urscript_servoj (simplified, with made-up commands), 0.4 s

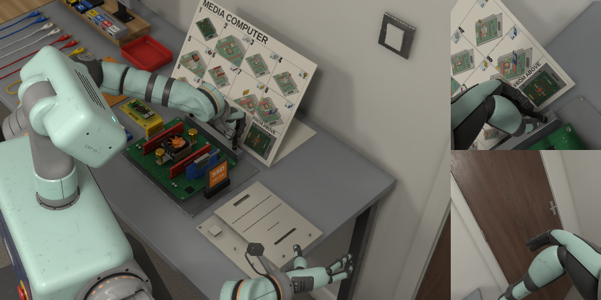R joints 1 14 -12 143 11 -72 111, 439 -177 257, 72 60 -34, 67 -74 11, 81, tips 13 -10 103, 18 89 104, 3 90 105. L joints 44 62 -51 99 57 -81 97, 535 329 84, 0 -1 -100, -92 -39 0, 15, tips 13 -26 104, 18 -53 106, 3 -53 105. Torso joints 290. Base. Camera -85 -733 1306, 34 61 -72, 88 -48 1
right: servoj([0.0114, 0.2368, -0.2076, 2.5032, 0.1883, -1.2555, 1.9414])
right: rq_move(0)
right: set_thumb([0.013, -0.010, 0.103])
right: set_index([0.018, 0.089, 0.104])
right: set_middle([0.003, 0.090, 0.105])
left: servoj([0.7612, 1.0827, -0.8858, 1.7323, 1.0018, -1.4181, 1.7008])
left: rq_move(209)
left: set_thumb([0.013, -0.026, 0.104])
left: set_index([0.018, -0.053, 0.106])
left: set_middle([0.003, -0.053, 0.105])
set_torso([0.290])
set_base([0.000, 0.000, 0.0000])

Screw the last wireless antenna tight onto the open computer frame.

right: servoj([0.0130, 0.2364, -0.2066, 2.5065, 0.1910, -1.2597, 1.9414])
left: servoj([0.8721, 0.8181, -0.8521, 1.5120, 1.3069, -2.2366, 2.7057])
left: rq_move(242)
left: set_thumb([0.013, -0.030, 0.105])
left: set_index([0.018, -0.046, 0.106])
left: set_middle([0.004, -0.048, 0.105])
set_torso([0.289])
set_base([0.000, 0.000, -0.0002])
